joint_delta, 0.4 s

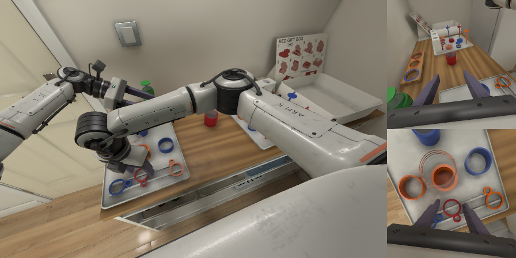R joints 86 -4 -96 87 -99 88 121, 393 85 886, 9 -5 -99, -49 -87 0, 68. L joints 77 17 -71 47 -52 75 -78, 587 -28 1013, -13 -85 -50, -99 15 0, 70. Torso joints 375. Base. Head -20 49. Camera 144 -27 1342, 62 -23 -75, -34 -94 0

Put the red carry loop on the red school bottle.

R500501500501500500501483 L500500500500500500500501 B500500500
